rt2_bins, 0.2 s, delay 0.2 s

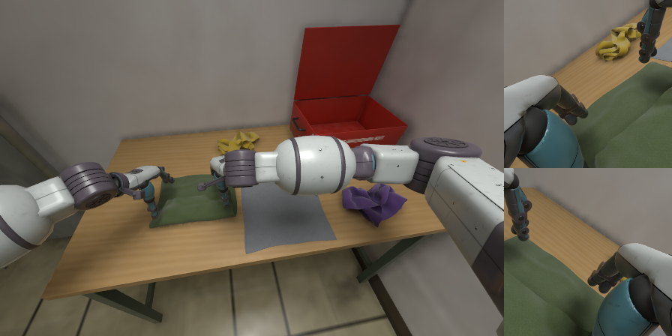R 665 -1 885, 10 10 -99, 98 15 12, 116, tips 21 -10 153, 30 126 155, 6 126 155. L 672 202 878, 6 -11 -99, -96 28 -9, 116, tips 21 11 153, 30 -126 155, 6 -126 155. Base. Head -12 45. Camera 206 -17 1421, 69 -15 -71, -21 -98 0

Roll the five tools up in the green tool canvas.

0 124 134 128 129 131 128 7 128 128 128 128 128 128 128 128 128 125 123 128 127 131 130 6 128 128 128 128 128 128 128 128 128 128 128 128 128 128
